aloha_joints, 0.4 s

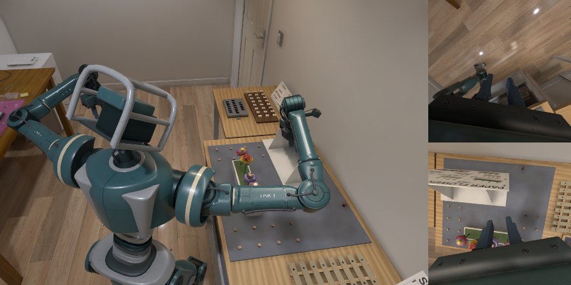R joints 108 76 -80 102 -96 110 -115, 426 -455 314, 21 -19 -96, -68 -73 0, 27. L joints 109 79 -85 109 -78 111 -78, 372 396 277, 0 0 -100, 94 -34 0, 30. Torso joints 391. Base. Camera -438 -425 1000, 72 25 -64, 34 -94 2
[1.903, 1.374, -1.484, 1.898, -1.367, 1.934, -1.355, 0.27, 1.886, 1.329, -1.391, 1.775, -1.671, 1.918, -2.013, 0.25, 0.391, 0.000, 0.000, 0.000]

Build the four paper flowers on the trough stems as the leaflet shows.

[1.903, 1.374, -1.484, 1.897, -1.367, 1.934, -1.355, 0.27, 1.848, 1.407, -1.390, 1.611, -1.838, 1.858, -2.120, 0.25, 0.391, 0.000, 0.000, 0.000]
